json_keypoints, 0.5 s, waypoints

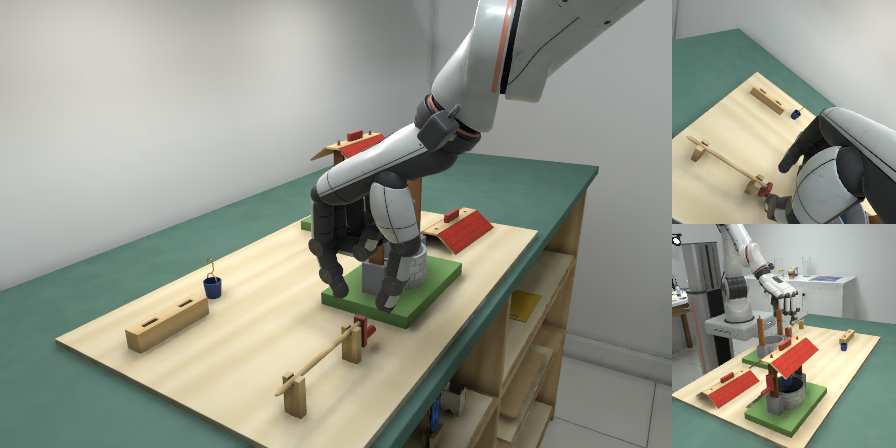R 476 -176 91, 1 -1 -100, 100 -2 1, 20, tips 21 37 177, 22 95 178, 9 61 105, -14 57 94, -30 56 85. Base. Camera 211 282 361, 51 -79 -34, -84 -54 -2
{"arm": {"points": [474.6, -175.1, 210.9, 456.4, -175.4, 90.7, 496.1, -176.1, 91.2], "thumb": [21.3, 37.3, 176.7], "index": [21.7, 95.2, 178.3], "middle": [9.1, 61.4, 105.0], "ring": [-14.0, 56.8, 93.5], "little": [-30.1, 55.6, 84.5]}, "base": [0.0, 0.0, 0.000]}

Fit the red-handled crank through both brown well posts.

{"arm": {"points": [475.3, -174.4, 177.9, 462.3, -174.9, 57.8, 491.4, -175.2, 58.1], "thumb": [21.5, 43.3, 176.5], "index": [20.9, 90.4, 178.1], "middle": [9.1, 61.5, 106.0], "ring": [-14.0, 56.8, 94.5], "little": [-30.1, 54.7, 84.5]}, "base": [0.0, -0.2, 0.000]}
